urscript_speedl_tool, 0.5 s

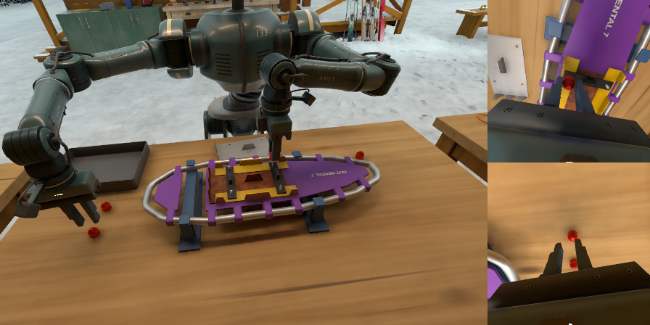R -385 436 341, 0 100 -1, -97 0 -24, 24. L 63 376 493, 1 100 0, 13 0 -99, 24. Base. Camera 501, -3 64 77, 100 4 0

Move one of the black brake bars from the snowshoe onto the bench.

speedl(in_tool([-0.006, -0.231, -0.091, 0.01, -0.01, 0.11]), a=5) # right
rq_move(200) # right
speedl(in_tool([0.208, -0.098, 0.009, -0.01, -0.01, 1.41]), a=5) # left
rq_move(255) # left
set_base([0.000, 0.000, 0.000])
